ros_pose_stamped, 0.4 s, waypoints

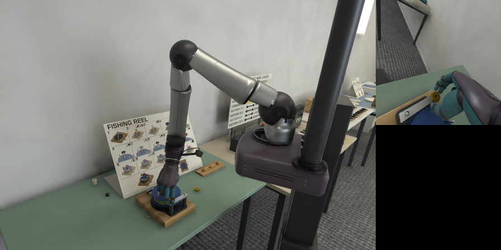R 380 116 108, 1 0 -100, -26 97 0, 30, tips 15 24 124, 24 69 126, 6 69 126, -10 40 66, -21 39 60. Base. Camera 17 857 732, 36 -86 -35, -91 -41 6
pose: {position: {x: 0.3799, y: 0.1161, z: 0.1084}, orientation: {x: -0.129, y: 0.992, z: 0.000, w: 0.006}}
gripper: {position: 0.0304}
thumb: {thumb_x: 0.0153, thumb_y: 0.0238, thumb_z: 0.1240}
index: {index_x: 0.0241, index_y: 0.0692, index_z: 0.1255}
middle: {middle_x: 0.0064, middle_y: 0.0693, middle_z: 0.1256}
ring: {ring_x: -0.0098, ring_y: 0.0399, ring_z: 0.0660}
little: {little_x: -0.0215, little_y: 0.0388, little_z: 0.0596}
base: {forward: 0.0000, left: 0.0000, turn_left: 0.000}

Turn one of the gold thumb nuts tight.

pose: {position: {x: 0.3807, y: 0.1151, z: 0.1090}, orientation: {x: -0.244, y: 0.969, z: 0.021, w: -0.006}}
gripper: {position: 0.0300}
thumb: {thumb_x: 0.0152, thumb_y: 0.0240, thumb_z: 0.1239}
middle: {middle_x: 0.0064, middle_y: 0.0691, middle_z: 0.1256}
ring: {ring_x: -0.0099, ring_y: 0.0399, ring_z: 0.0656}
little: {little_x: -0.0213, little_y: 0.0387, little_z: 0.0596}
